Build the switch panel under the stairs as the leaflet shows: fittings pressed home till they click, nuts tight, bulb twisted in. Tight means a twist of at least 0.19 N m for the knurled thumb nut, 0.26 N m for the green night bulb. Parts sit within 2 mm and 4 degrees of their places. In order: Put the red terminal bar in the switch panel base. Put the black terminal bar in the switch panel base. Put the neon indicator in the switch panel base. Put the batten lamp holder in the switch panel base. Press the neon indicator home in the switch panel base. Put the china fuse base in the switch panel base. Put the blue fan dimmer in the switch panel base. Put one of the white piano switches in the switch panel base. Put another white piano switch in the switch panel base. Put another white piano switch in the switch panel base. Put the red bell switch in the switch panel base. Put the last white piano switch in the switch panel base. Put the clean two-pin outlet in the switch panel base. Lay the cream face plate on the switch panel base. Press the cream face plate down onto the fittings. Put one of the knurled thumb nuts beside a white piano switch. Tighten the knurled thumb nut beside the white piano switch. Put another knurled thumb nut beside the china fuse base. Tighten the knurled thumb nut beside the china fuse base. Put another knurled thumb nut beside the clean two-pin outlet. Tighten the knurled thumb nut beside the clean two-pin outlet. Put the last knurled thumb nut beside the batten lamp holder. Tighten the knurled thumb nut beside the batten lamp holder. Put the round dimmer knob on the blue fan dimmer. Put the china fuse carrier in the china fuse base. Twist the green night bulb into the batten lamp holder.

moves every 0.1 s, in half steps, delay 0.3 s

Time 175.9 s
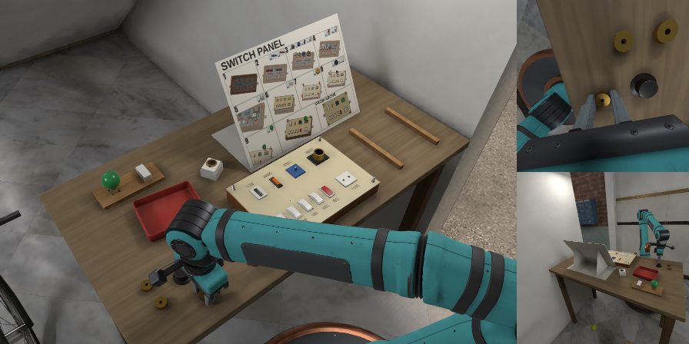C547 R476717365500600500431500573024

R502442507500488500500
R506412531500472500500
R511400560500456500500
R517410593500438500500
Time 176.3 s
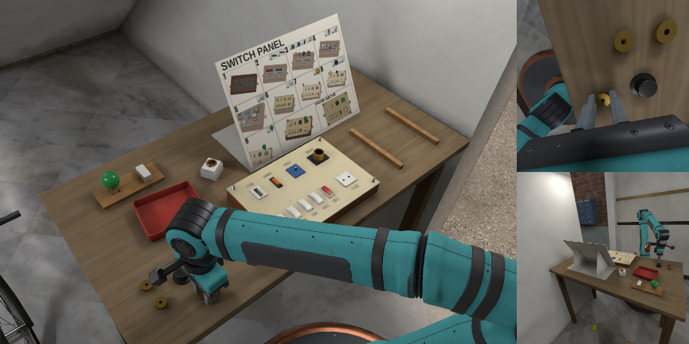C547 R476714365500600500430500571023

R523432616503430500500
R526458631503424500500
R527474636503420500500
R528488641503418500500
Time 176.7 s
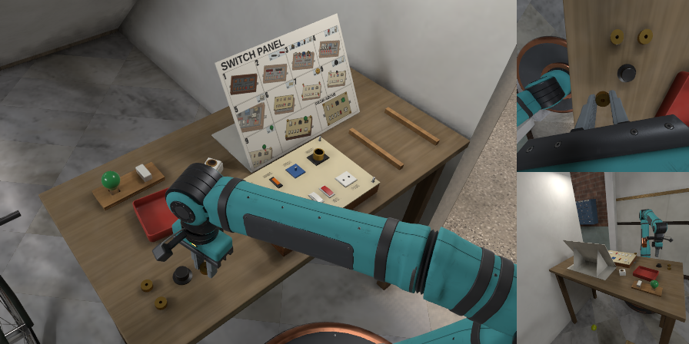C547 R478698377500600499413500549023

R529494643503418500500
R530500645503422500500
R529506646503426500500
R527516632503438500500
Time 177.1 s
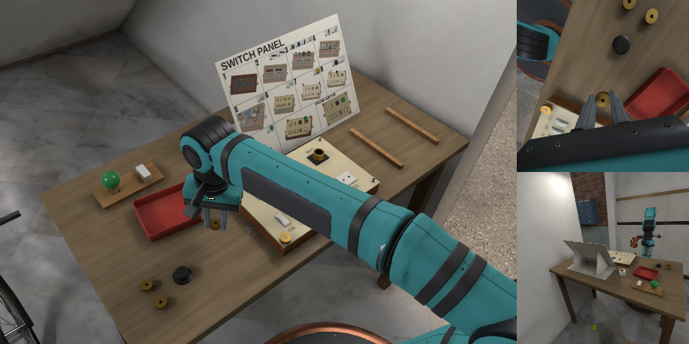C547 R482694400500600498400500502023

R524526614503454500500
R518536576503472500500
R512542543
R505532517
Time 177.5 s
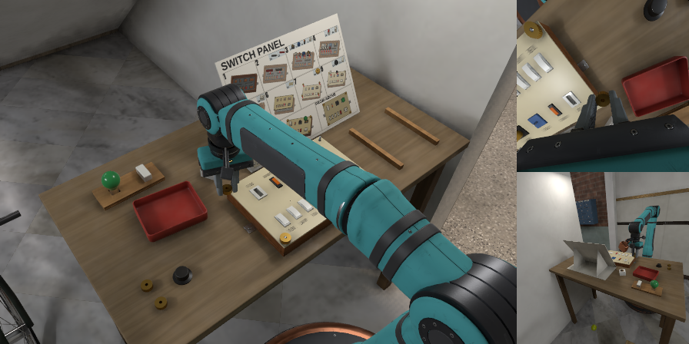C547 R487695425500600499408499461023

hold
R500504500
hold
hold
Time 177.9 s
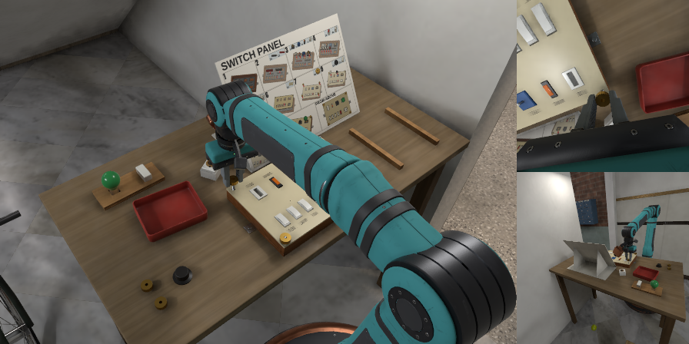C547 R489702433500600499412500453023

hold
R501500498
R504502498
R504506498
R503508500
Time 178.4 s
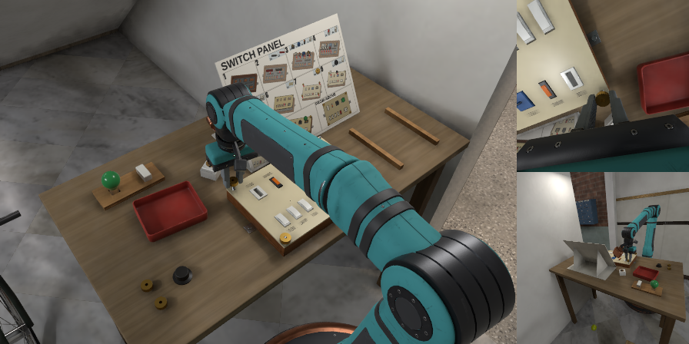C547 R489702433500600500412500453023

R501510498
R501512498
R501512498
R501510498
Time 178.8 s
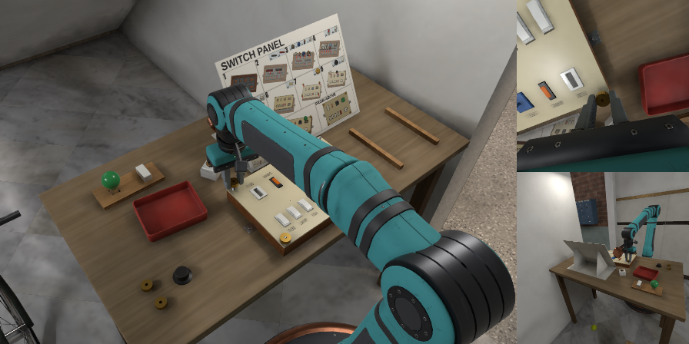C547 R489704433500600500412500453023

R501506498
R501502498
R501498498
hold
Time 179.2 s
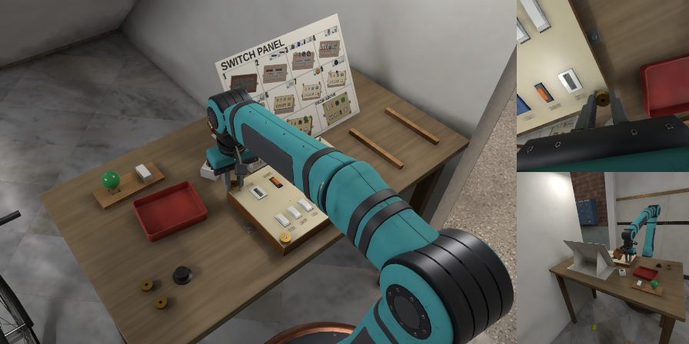C547 R489706433500600500412500453024

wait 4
R501498498500544500500
R501496498500590500500
R501496498500624500500
R501496498500630500500
R501496498500632500500
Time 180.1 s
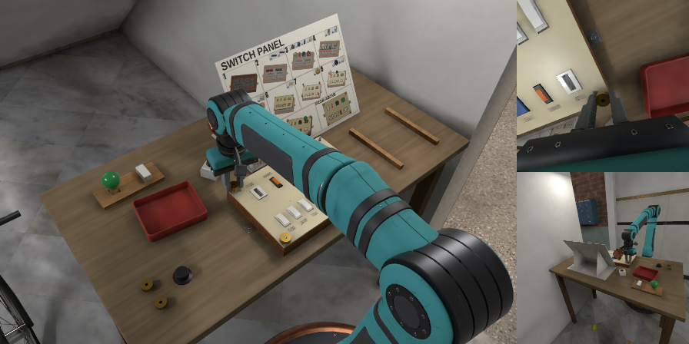C547 R489706433500600500406500465023

R501496498500632500500
R501496498500632500500
R501496498500632500500
R501496498500632500500
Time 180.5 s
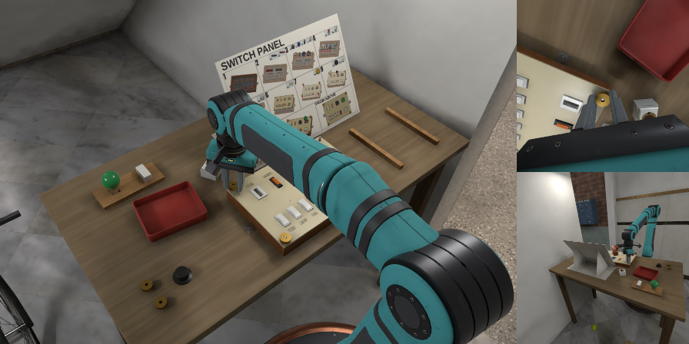C547 R489706433500600500410500543023

R501498498500634500500
R501498498500634500500
R501498498500634500500
R501498498499632502500
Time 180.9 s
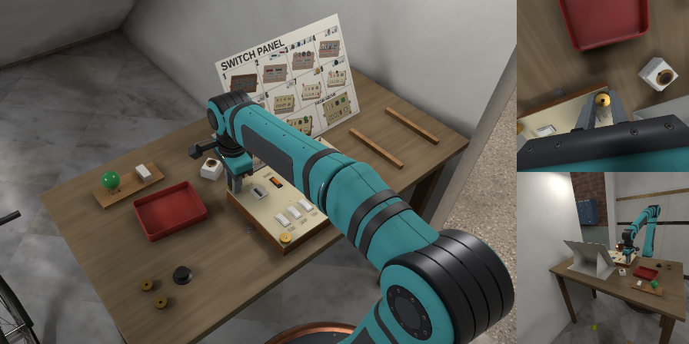C547 R489706433500600500469500595023

R501498498499624502500
R501498498499588502500
R501498498500538500515
R501498498500468500510
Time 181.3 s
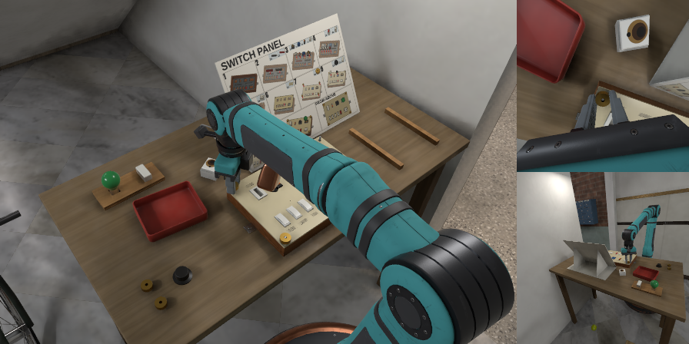C547 R489706433500600500548500588023

R501498498500414500500
R501498498500380500500
R501498498500370500500
R501498498500368500500
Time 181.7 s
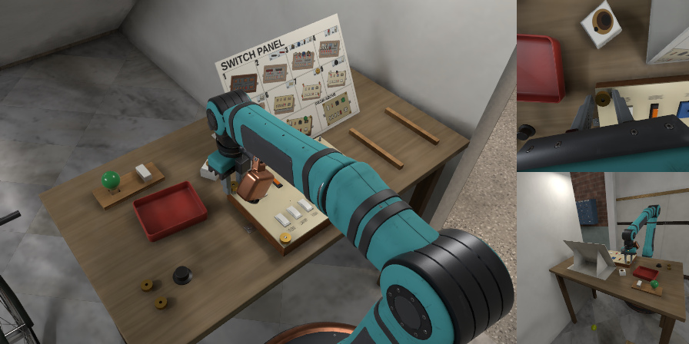C547 R489706433500600500560500580033

R501498498500366500500
R501498498500366500500
R501498498500366500500
R501498498502368501500
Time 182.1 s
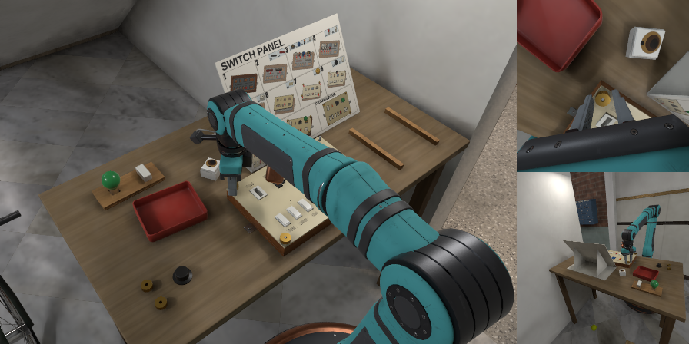C547 R489706433500600500486500599033

R501498498502368501500
R501498498502368501500
R501498498503368500500
R501498498503368500500
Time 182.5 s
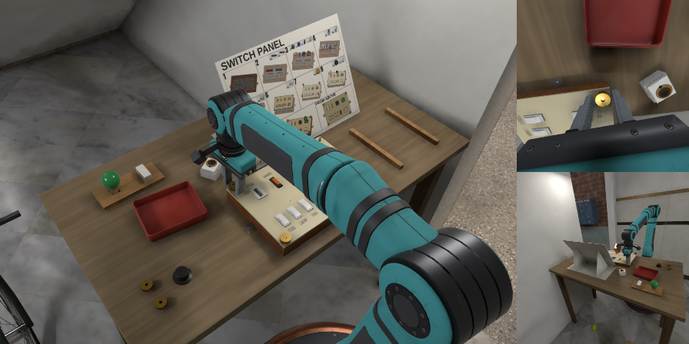C547 R489706433500600499424500565033

R501496498500374500500
R501496498500412500500
R501498498500462500481
R501498498502532501500
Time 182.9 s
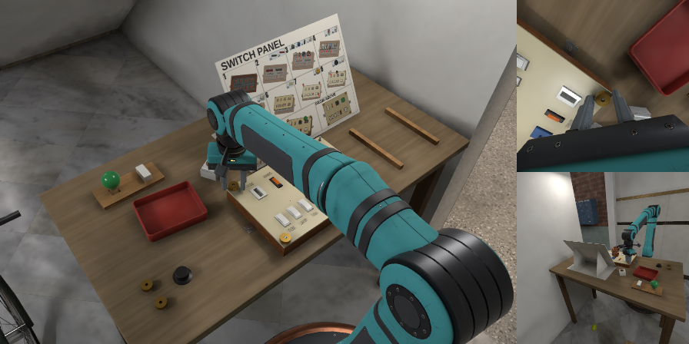C547 R489706433500600500402500480033

R501498498500586500500
R501498498500622500500
R501498498500632500500
R501498498500634500500
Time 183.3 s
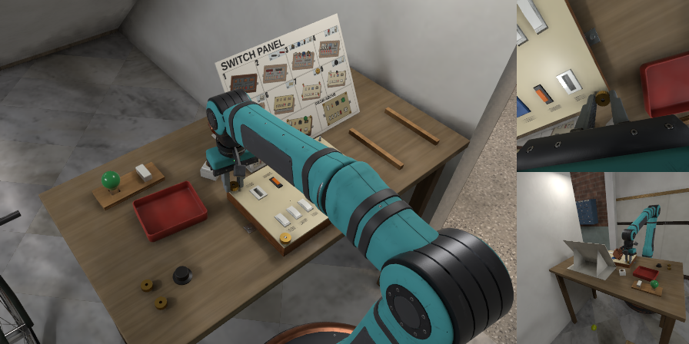C547 R489706433500600500409500459024

R501498498500632500500
R501498498500632500500
R501498498500632500500
R501498498500634500500
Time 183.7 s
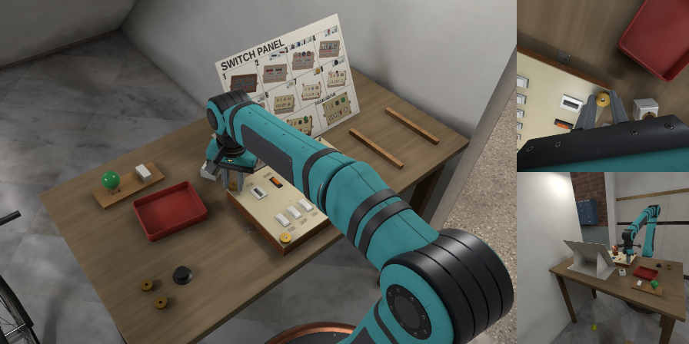C547 R489706433500600500410500543024

R501498498500634500500
R501498498500632500500
R501498498500632500500
R501498498500632500500
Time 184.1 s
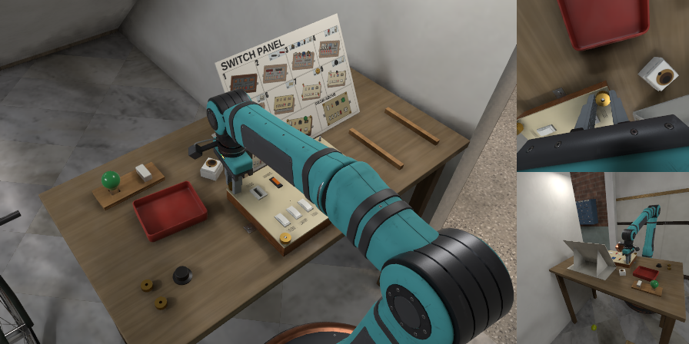C547 R489706433500600500469500595024

R501498498500626500500
R501498498500588500500
hold
hold
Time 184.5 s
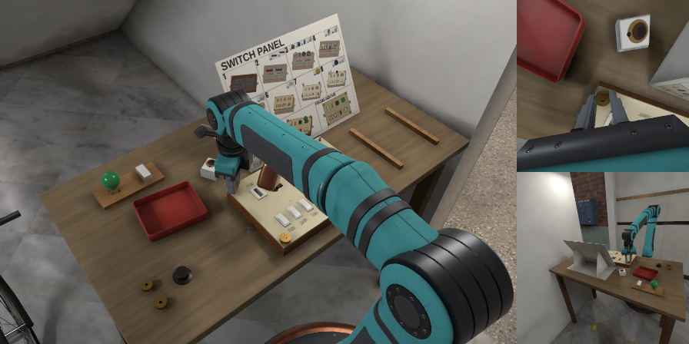C547 R489706433500600500548500588024

R501498498502502501500
hold
hold
R501498498500456500514
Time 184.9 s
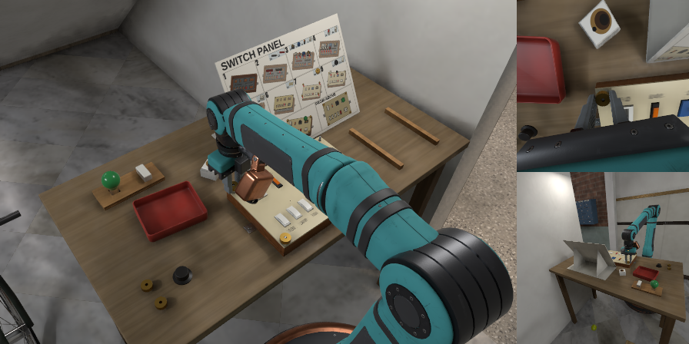C547 R489706433500600500571500571024

R501500498500410500510
R501500498500376500500
R501498498500368500500
R501498498500368500500
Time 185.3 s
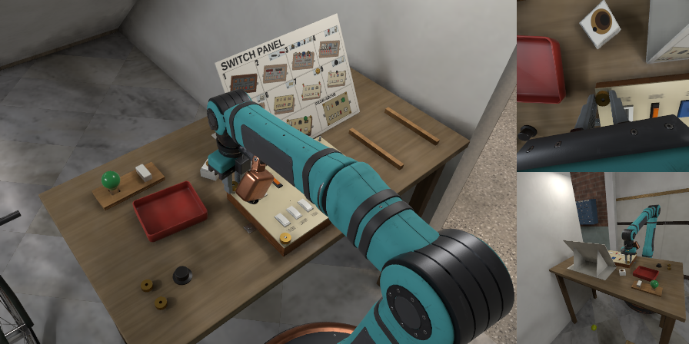C547 R489706433500600500561500579037

R501498498501368498500
R501498498503368500500
R501498498502366501500
R501496498500366500500
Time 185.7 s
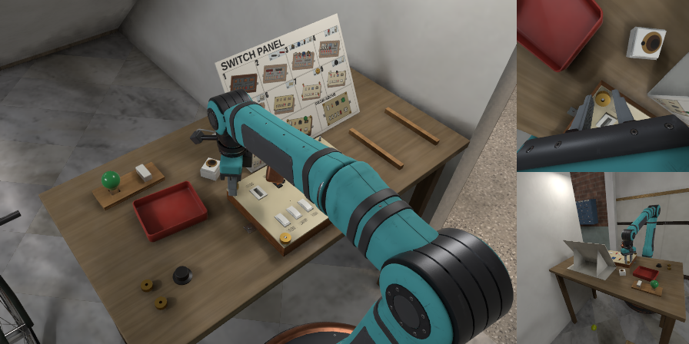C547 R489706433500600499486501599034

R501498498500368500500
R501498498502368501500
R501498498502368501500
R501498498502368501500
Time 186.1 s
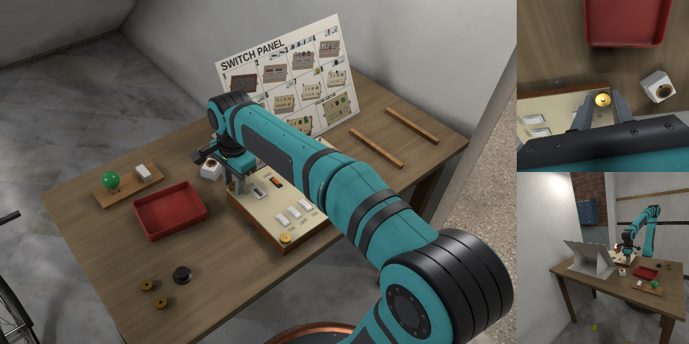C547 R489706433500600499418500557034

R501498498500374500500
R501498498500412500500
R501498498500462500481
R501498498502532501500
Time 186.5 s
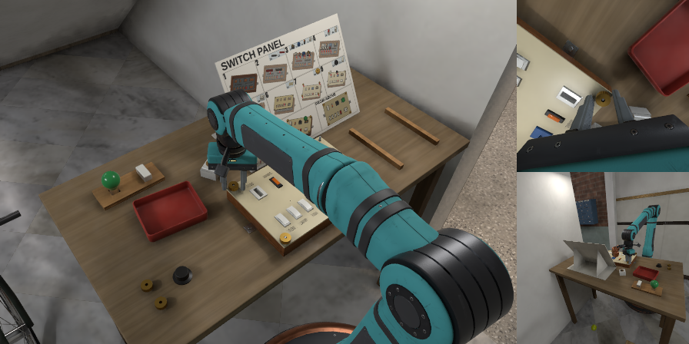C547 R489706433500600500401500490034

R501498498502588501500
R501498498500622500500
R501498498500632500500
R501498498500632500500
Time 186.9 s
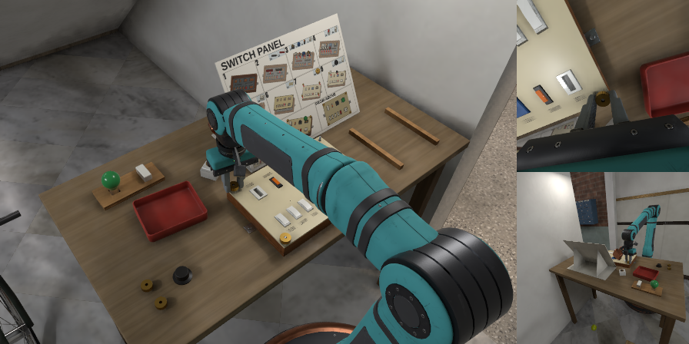C547 R489706433500600500406500466024

R501498498500632500500
R501498498500632500500
R501498498500634500500
R501498498500634500500
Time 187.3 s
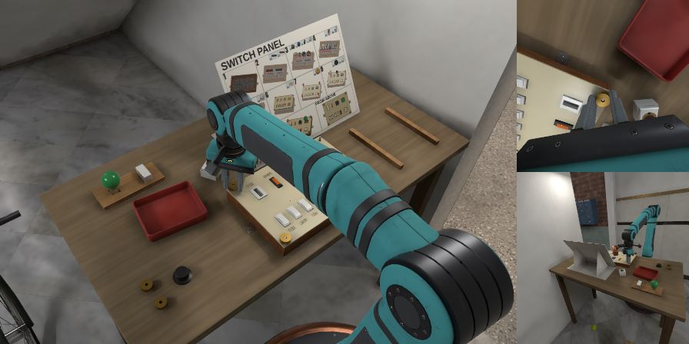C547 R489706433500600500410500543024

R501498498500632500500
R501498498500632500500
R501498498499632502500
R501498498499632502500
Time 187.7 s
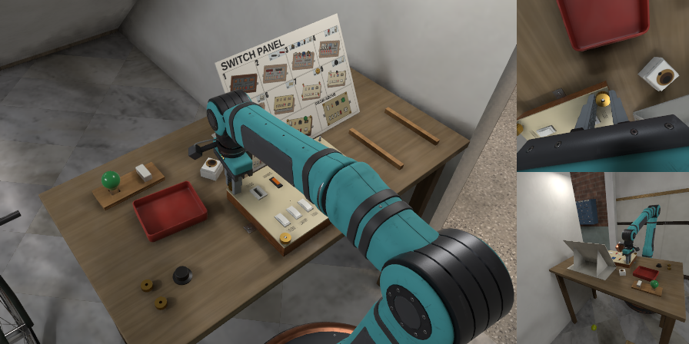C547 R489706433500600500460500592024

R501498498500626500500
R501498498500588500500
R501498498500538500515
R501498498500468500510
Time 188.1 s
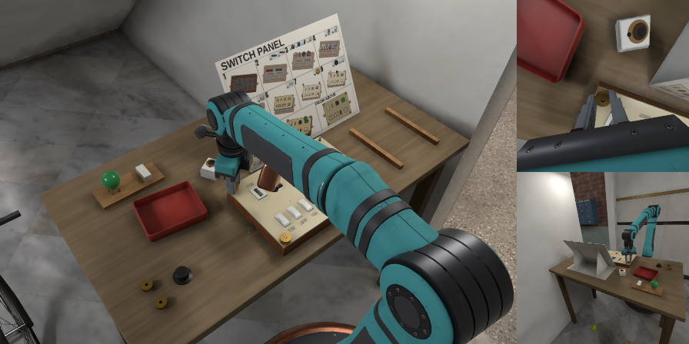C547 R489706433500600500548500588024

R501498498500414500500
R501498498500380500500
R501498498500368500500
R501498498500366500500
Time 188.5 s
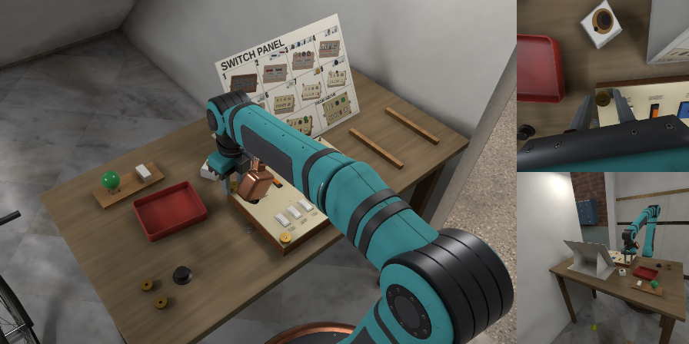C547 R489706433500600500566500575033

R501498498500368500500
R501498498500368500500
R501498498502368501500
R501498498502366501500
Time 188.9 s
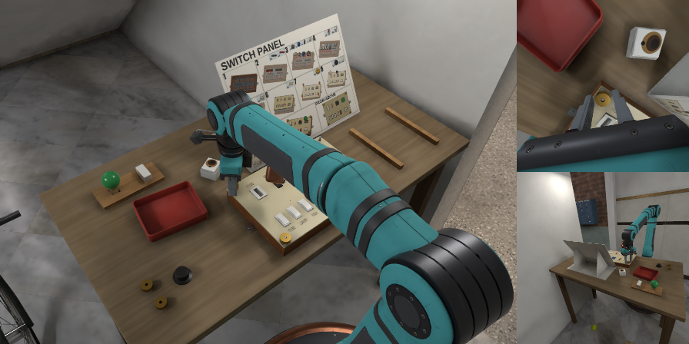C547 R489707433500600500485500599034

R501498498502368501500
R501498498501368498500
R501498498501368498500
R501498498500366500500
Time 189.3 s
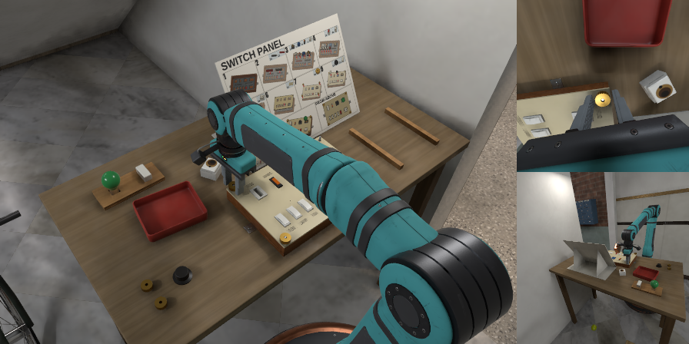C547 R489707433500600500418500557034

R501498498502374501500
R501498498500412503500
R501498498502464501481
R501498498500532500500
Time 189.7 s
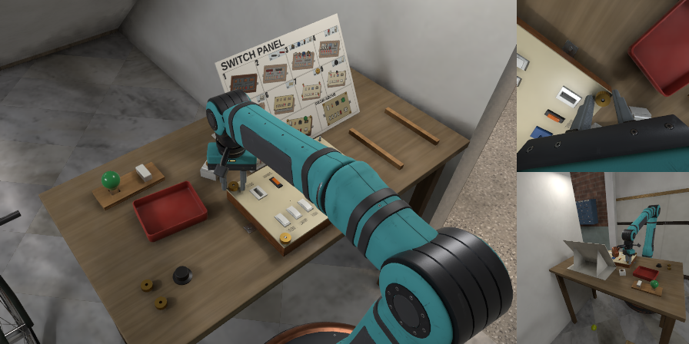C547 R489707433501600500401501490034

R501498498500586500500
R501498498500620500500
R501498498500632500500
R501498498500634500500
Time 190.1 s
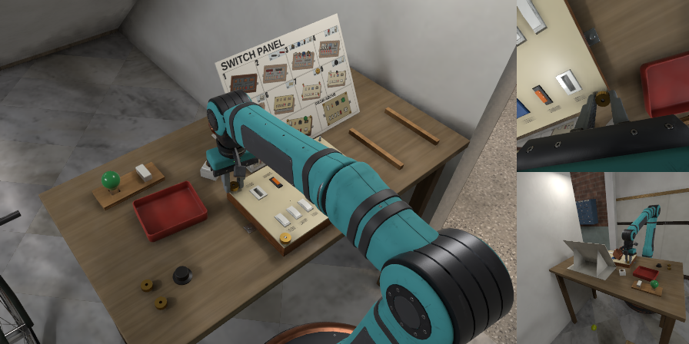C547 R489707433500600500406500466024

R501498498500634500500
R501498498500632500500
R501498498500632500500
R501498498500632500500
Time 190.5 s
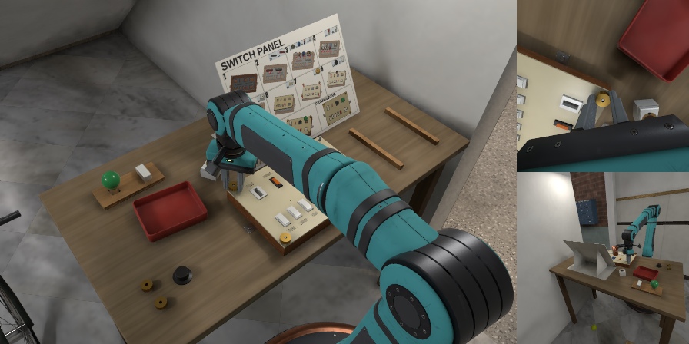C547 R489707433500600500410500543024

R501498498500634500500
R501498498500634500500
R501498498500632500500
R501498498500632500500
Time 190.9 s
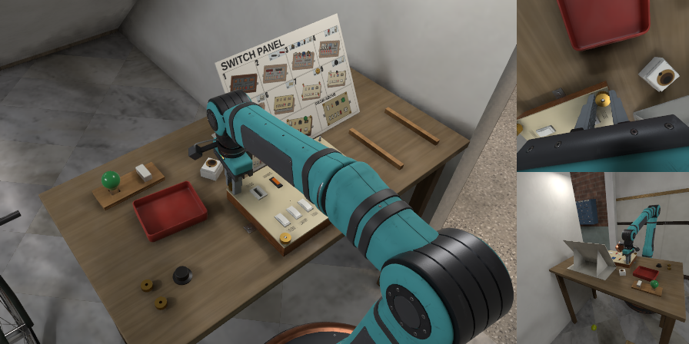C547 R489707433500600500469500595024

R501498498500624500500
R501498498500588500500
hold
R501498498500514500500
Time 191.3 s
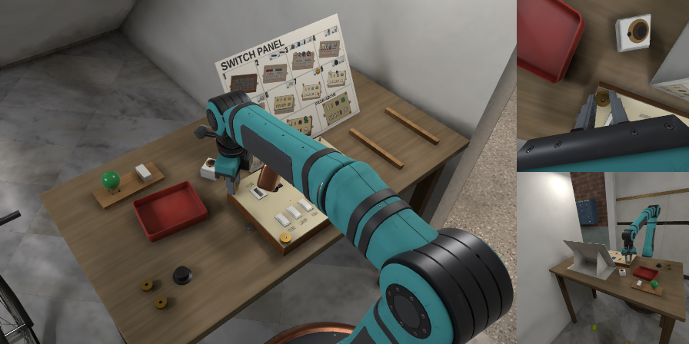C547 R489707433500600500548500588024

hold
hold
R501498498500454500514
R501498498500410500510
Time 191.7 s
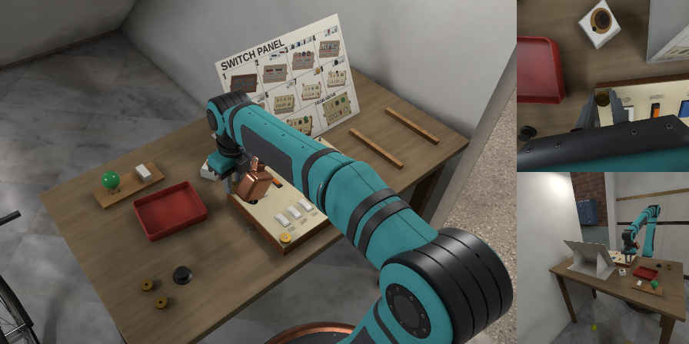C547 R489707433500600500571500570024

R501498498500376500500
R501498498502368501500
R501498498502368501500
R501496498500368500500
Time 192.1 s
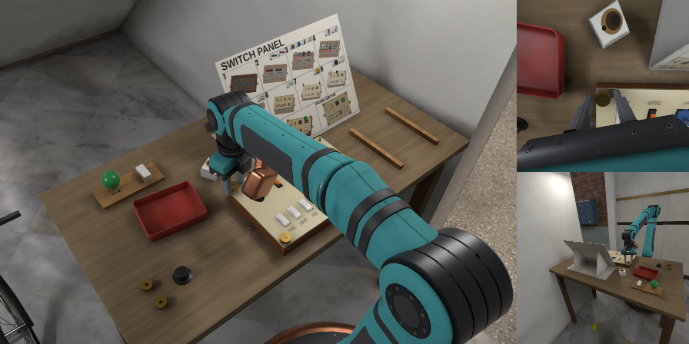C547 R489707433500600500545500589034

R501496498501368498500
R501498498501366498500
R501498498502366501500
R501498498500368500500
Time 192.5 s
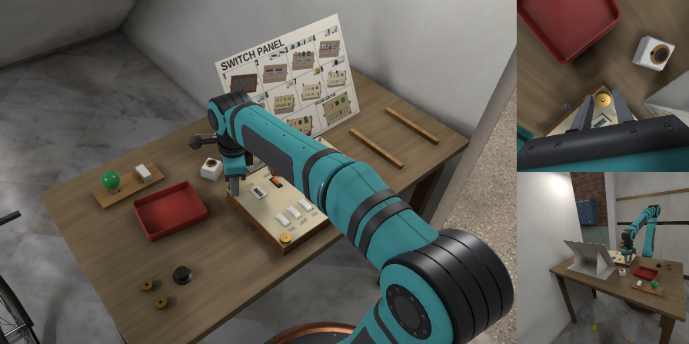C547 R489707433500600500466500594034

R501498498500368500500
R501498498500368500500
R501498498502368501500
R501498498502374501500
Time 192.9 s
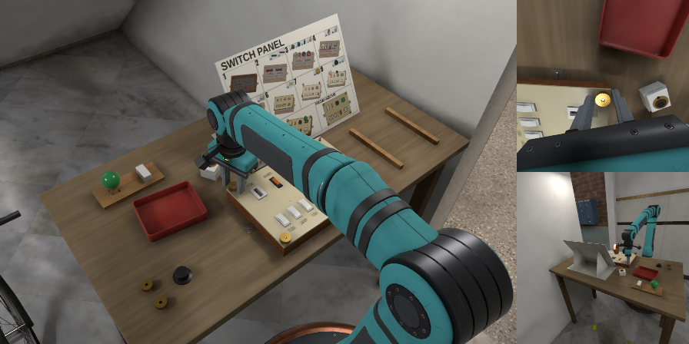C547 R489707433500600500408500540034

R501498498502412501500
R501498498500462500481
R501498498500532500500
R501498498500588500500
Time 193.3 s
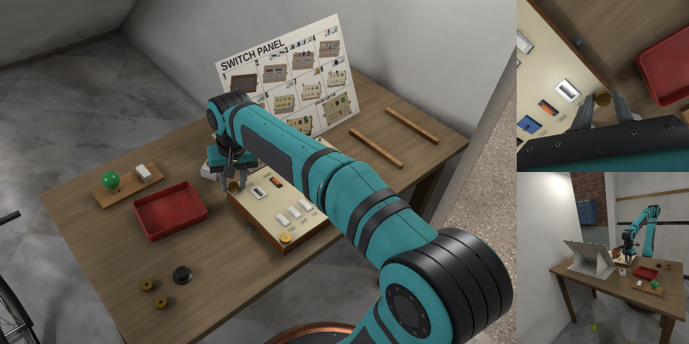C547 R489707433500600500407500463034

R501498498500622500500
R501498498500632500500
R501498498500632500500
R501498498500632500500
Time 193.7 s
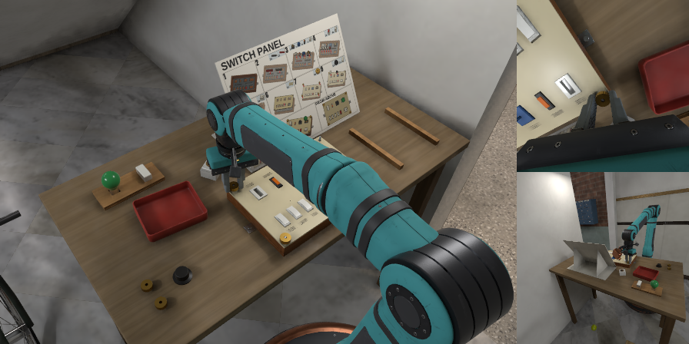C547 R489707433500600500401500484024

R501498498500632500500
R501498498500634500500
R501498498500634500500
R501498498500632500500
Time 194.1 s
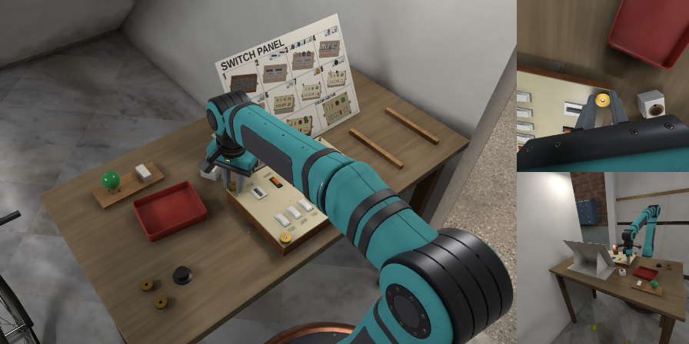C547 R489707433500600500420500560024

R501498498500632500500
R501498498500632500500
R501498498500634500500
R501498498500626500500
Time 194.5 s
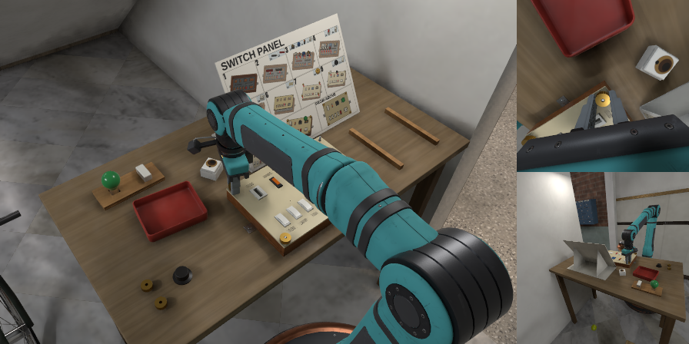C547 R489707433500600500489500599024

R501498498500588500500
R501498498500536500514
R501498498500468500510
R501498498500414500500
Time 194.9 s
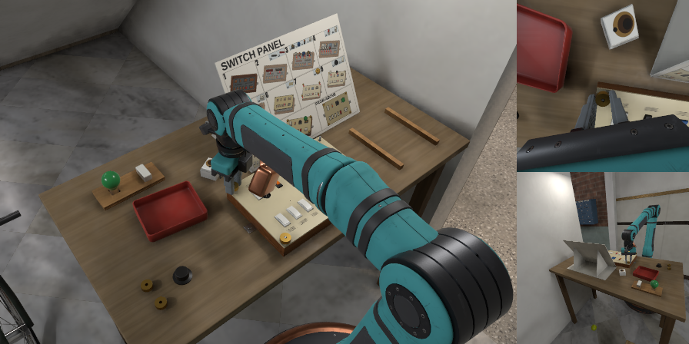C547 R489707433500600500563500578024

R501498498500380500500
R501498498500368500500
R501498498502366501500
R501498498502368501500
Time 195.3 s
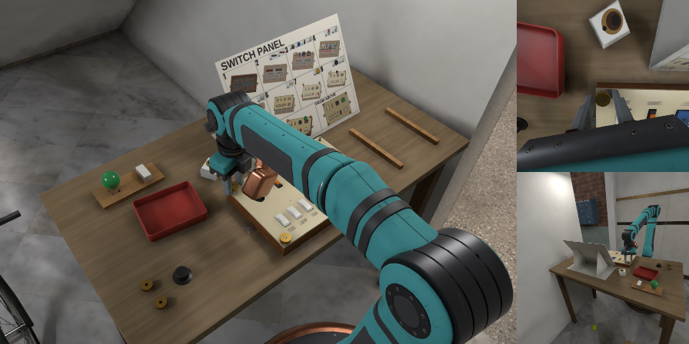C547 R489707433500600500545500589034

R501498498502368501500
R501498498501368498500
R501498498501366498500
R501498498501368498500
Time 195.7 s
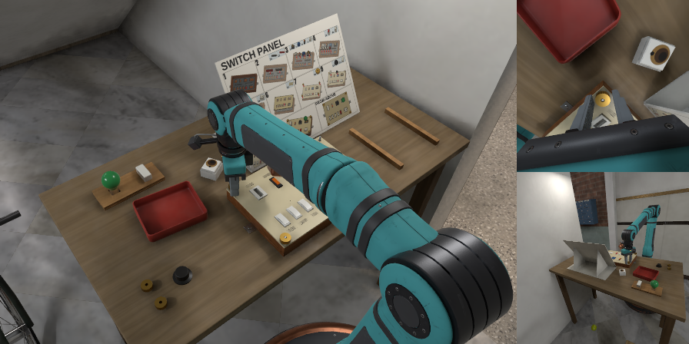C547 R489707433500600500466500594034

R501498498502368501500
R501498498502368501500
R501498498502366501500
R501498498500374500500
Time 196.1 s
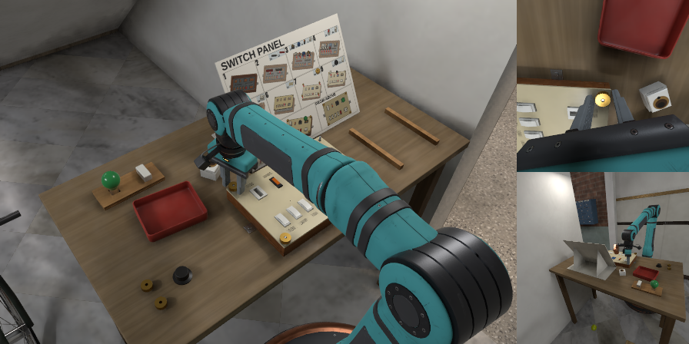C547 R489707433501600500408501540034

R501498498500412500500
R501498498500464500481
R501498498500532500500
R501498498500586500500
